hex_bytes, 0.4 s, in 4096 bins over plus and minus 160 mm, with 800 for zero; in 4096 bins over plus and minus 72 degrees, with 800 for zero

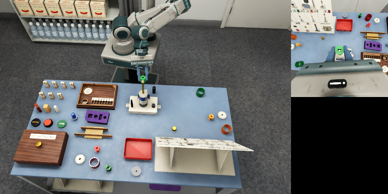R -14 947 716, 5 79 -62, -100 0 -9, 26. Base. Camera 1234, 0 84 54, 100 0 0

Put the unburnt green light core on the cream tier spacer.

6487FBA29800800800FFF800800800
